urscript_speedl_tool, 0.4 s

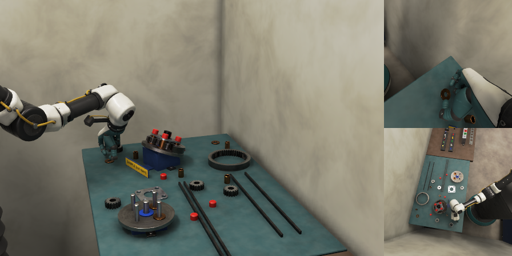R -289 629 1507, 2 100 -3, -53 3 85, 23, tips 16 20 107, 17 73 108, 6 43 74, -10 40 66, -22 39 59. Base. Camera 1491, 0 33 94, 100 1 0

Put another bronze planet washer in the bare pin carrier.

speedl(in_tool([0.000, 0.002, 0.036, 0.00, 0.00, 0.00]), a=5)
rq_move(192)
set_thumb([0.000, 0.000, 0.000])
set_index([0.000, 0.000, 0.000])
set_middle([0.000, 0.000, 0.000])
set_ring([0.000, 0.000, 0.000])
set_little([0.000, 0.000, 0.000])
set_base([0.000, 0.000, 0.000])
